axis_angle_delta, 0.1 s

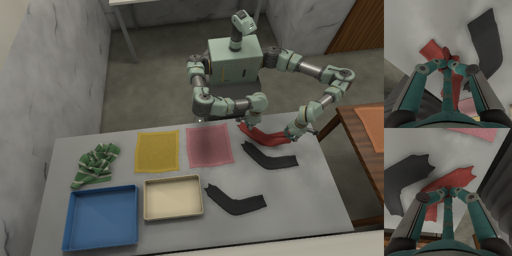R 366 56 898, 0 0 -100, -95 31 0, 1, tips 0 -8 147, 7 5 148, -8 5 147. L 459 260 897, 0 0 -100, 100 -2 0, 2, tips 0 6 147, 8 -6 147, -8 -6 147. Base. Camera 956 -269 2029, -48 0 -88, 9 99 -5

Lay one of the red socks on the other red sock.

right position: -2.1 0.0 -1.3; rotation: 0.18 0.96 0.19 0.1; gripper: 2.5; thumb: 0.0 2.3 -1.5; index: -2.8 -1.7 -2.4; middle: 2.7 -1.6 -2.1
left position: -2.1 0.0 -1.4; rotation: -0.18 0.84 -0.51 0.1; gripper: 2.3; thumb: 0.0 -2.3 -1.5; index: -2.7 1.7 -2.2; middle: 2.6 1.6 -2.1
base: 0.0 0.0 0.0
